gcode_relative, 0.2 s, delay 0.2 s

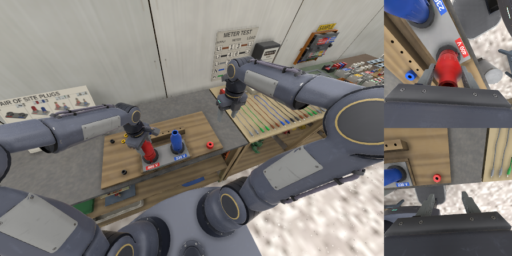R 370 -312 249, 0 0 -100, 0 -100 0, 63. L 408 77 141, 0 0 -100, -81 59 0, 58. Base. Camera 43 -26 677, 58 -21 -78, -34 -94 0

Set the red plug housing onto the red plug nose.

T2 G91 G1 X-0.1 Y0.5 Z-0.4 A0.0 B-0.2 C-12.2 S48.3
